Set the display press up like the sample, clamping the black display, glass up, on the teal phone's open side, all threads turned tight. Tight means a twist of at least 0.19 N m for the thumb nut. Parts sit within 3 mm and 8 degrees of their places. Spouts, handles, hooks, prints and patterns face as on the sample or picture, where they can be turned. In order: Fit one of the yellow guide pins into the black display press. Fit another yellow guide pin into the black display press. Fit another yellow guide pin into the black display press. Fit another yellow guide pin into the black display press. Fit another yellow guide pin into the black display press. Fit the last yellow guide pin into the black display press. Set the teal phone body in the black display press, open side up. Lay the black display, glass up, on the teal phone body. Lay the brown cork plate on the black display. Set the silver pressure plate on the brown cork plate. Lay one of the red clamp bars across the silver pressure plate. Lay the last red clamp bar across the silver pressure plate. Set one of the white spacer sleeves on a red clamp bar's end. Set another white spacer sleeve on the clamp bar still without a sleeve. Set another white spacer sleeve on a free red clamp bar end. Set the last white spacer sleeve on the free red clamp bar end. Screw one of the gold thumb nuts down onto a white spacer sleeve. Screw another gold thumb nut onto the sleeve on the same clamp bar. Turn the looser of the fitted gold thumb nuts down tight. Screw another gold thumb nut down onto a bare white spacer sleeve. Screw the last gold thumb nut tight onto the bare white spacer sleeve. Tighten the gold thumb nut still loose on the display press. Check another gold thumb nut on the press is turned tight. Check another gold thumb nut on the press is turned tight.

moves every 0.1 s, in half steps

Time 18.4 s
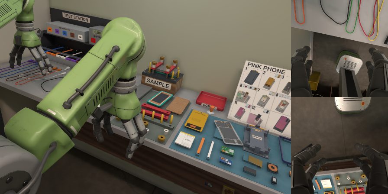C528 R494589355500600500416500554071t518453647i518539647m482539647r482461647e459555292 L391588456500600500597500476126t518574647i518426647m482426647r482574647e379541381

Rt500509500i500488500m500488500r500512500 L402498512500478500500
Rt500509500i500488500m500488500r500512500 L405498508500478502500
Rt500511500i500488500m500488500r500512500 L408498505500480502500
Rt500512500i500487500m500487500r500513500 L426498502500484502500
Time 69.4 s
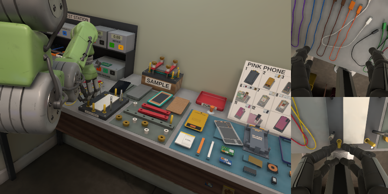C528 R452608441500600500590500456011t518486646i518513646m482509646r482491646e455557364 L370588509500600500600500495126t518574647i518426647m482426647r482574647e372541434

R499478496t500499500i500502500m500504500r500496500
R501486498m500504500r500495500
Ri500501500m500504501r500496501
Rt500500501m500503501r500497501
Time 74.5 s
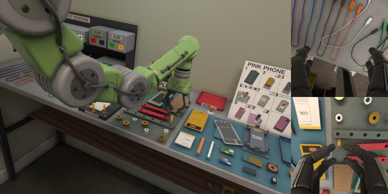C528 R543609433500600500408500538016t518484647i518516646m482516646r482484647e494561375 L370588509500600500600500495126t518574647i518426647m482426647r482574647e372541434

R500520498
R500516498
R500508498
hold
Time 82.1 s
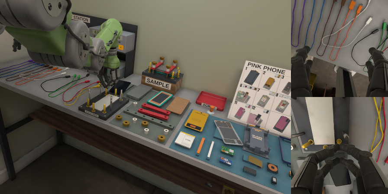C528 R470609479499600500410499543000t518495646i518506646m482506646r482494646e463550402 L370588509500600500600500495126t518574647i518426647m482426647r482574647e372540434

hold
Rt500500499i500497499m500496498r500505498
R500506494t500484502i500514502m500514502r500487501
Rt500466502i500534502m500534501r500466501
Rt500462501i500540501m500539500r500460500
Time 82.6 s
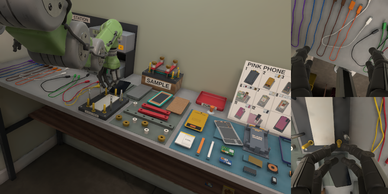C528 R470610478499600499410500543021t518480648i518517648m482517648r482484647e463550401 L370588509500600500600500495126t518574647i518426647m482426647r482574647e372541434

Rt500473499i500531499m500530499
R501494496i500516498
R501480496i500506499
R501464496
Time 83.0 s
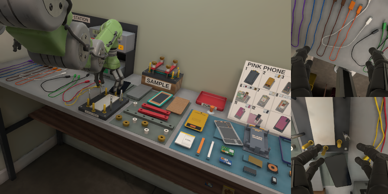C528 R470609478500600500410500543077t518454647i518547647m482546647r482454647e463550401 L370588509500600500600500495126t518574647i518426647m482426647r482574647e372540433

R501450498
R501444498
R500458498
R499478496
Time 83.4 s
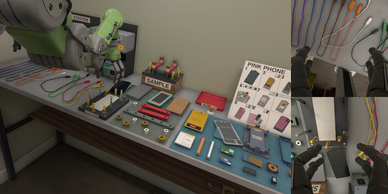C528 R470599479500600500410500543078t518453647i518547647m482547647r482453647e463548402 L370588509500600500600500495126t518574647i518426647m482426647r482574647e372540433

hold
hold
hold
hold
B501500500
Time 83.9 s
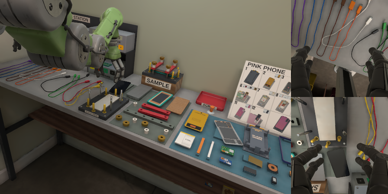C528 R470599479500600500410500543078t518453647i518547647m482547647r482453647e463547402 L370588509500600500600500495126t518574647i518426647m482426647r482574647e372540433

B507503500
B518507500
B530512500
B539515500
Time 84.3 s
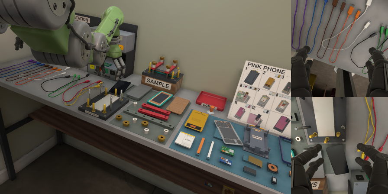C528 R471598484500600501410500543078t518453647i518547647m482547647r482453647e464547409 L371587515500600500600500495126t518574647i518426647m482426647r482574647e373540441

B543516499
B541515499
B533513500
B522509500
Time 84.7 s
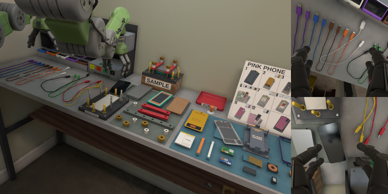C528 R476600504499600499410500543078t518453647i518547647m482547647r482453647e468547426 L376590535500600499600500495126t518574647i518426647m482426647r482574647e377540458

B509504500
hold
hold
hold
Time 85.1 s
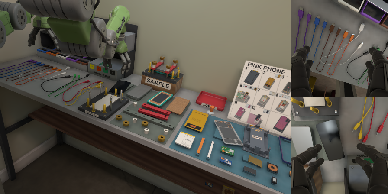C528 R475598504500600500410500543078t518453647i518547647m482547647r482453647e468548428 L375588535500600500600500495126t518574647i518426647m482426647r482574647e377540459

hold
hold
hold
hold
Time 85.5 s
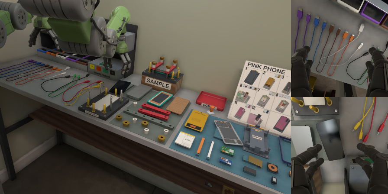C528 R476599506500600500410500543078t518453647i518547647m482547647r482453647e468547429 L376589537500600499600500495126t518574647i518426647m482426647r482574647e377540460

hold
hold
hold
R515500492
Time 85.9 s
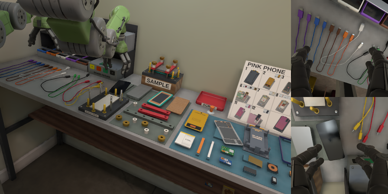C528 R475599505500600500410500543078t518453647i518547647m482547647r482453647e468547429 L375588536500600500600500495126t518574647i518426647m482426647r482574647e377540460

R533500483500502500500
R559498471
R580498459500504500500
R595498453500504500500
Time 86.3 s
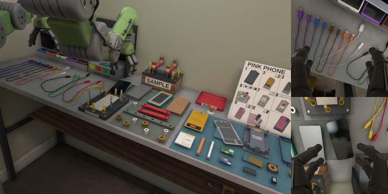C528 R486599500500600500411500545078t518453647i518547647m482547647r482453647e474551425 L375588536500600500600500495126t518574647i518426647m482426647r482574647e377540460

R599498452500504500500
R601498452500504498500
R599500452500506498500
R599506452
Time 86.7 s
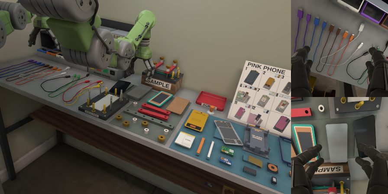C528 R508599491500600500412500548078t518453647i518547647m482547647r482453647e483553419 L375588536500600500600500495126t518574647i518426647m482426647r482574647e377540460

R597516453500504500500
R597538453500504500500
R592556456500504500500
R570554466500504498500
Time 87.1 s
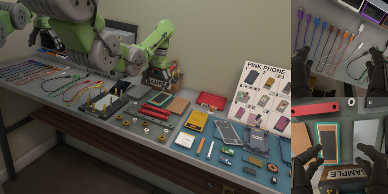C528 R528606482499600500414499550078t518453647i518547647m482547647r482453647e492556414 L375588536500600500600500495126t518574647i518426647m482426647r482574647e377540460

R544538479
R519520487
hold
hold
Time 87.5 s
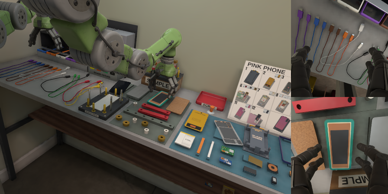C528 R534612479500600500414500551078t518453647i518547647m482547647r482453647e495557413 L375588536500600500600500495126t518574647i518426647m482426647r482574647e377540460

hold
R500504500500502502500
R501508504
R500506502
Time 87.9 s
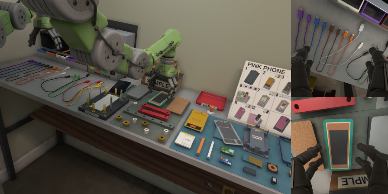C528 R534613480499600500414500552078t518453647i518547647m482547647r482453647e495557413 L375588536500600500600500495126t518574647i518426647m482426647r482574647e377540460

hold
hold
hold
hold
R501506496
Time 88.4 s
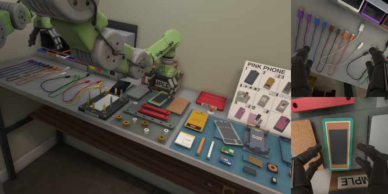C528 R534613480500600500414500552078t518453647i518547647m482547647r482453647e495557413 L375588536500600500600500495126t518574647i518426647m482426647r482574647e377540460

R501516496
R501524496500498498500
R501526496
R500520498
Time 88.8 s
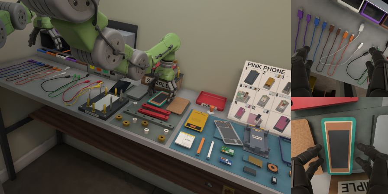C528 R534618480500600500414500551078t518453647i518547647m482547647r482453647e494558413 L375588536500600500600500495126t518574647i518426647m482426647r482574647e377540460

R500512498
hold
hold
hold
R500500498t500502500i500497500m500497500r500503500
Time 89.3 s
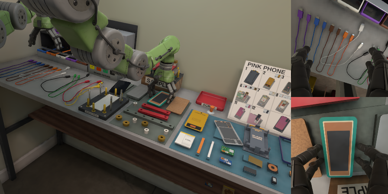C528 R534619480500600500414500551078t518453647i518547647m482547647r482453647e494558413 L375588536500600500600500495126t518574647i518426647m482426647r482574647e377540460

R498500499t500507500i500491500m500491500r500509500
Rt500502500i500497500m500497500r500503500
Ri500501500m500501500r500499500
Ri500502500r500498500
Rt500499500
Rt500503500i500497500m500497500r500503500
R499498496t500505500i500495500m500495500r500505500
